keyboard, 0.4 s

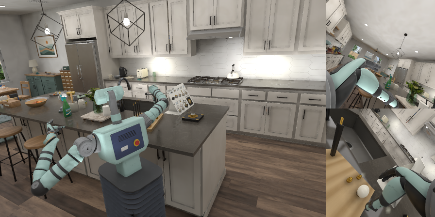R -114 624 2085, -1 100 -1, 23 1 97, 68, tips 13 -2 105, 19 78 106, 5 80 106. L -779 525 1386, 22 6 97, 88 42 -22, 81, tips 13 10 103, 18 -89 104, 3 -89 105. Base. Camera 786, -2 31 95, 100 6 0

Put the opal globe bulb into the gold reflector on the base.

R> d1 f48 w19 q8 x13 thumb 0 6 1 index 0 -4 0 middle 0 -3 0 L> w1
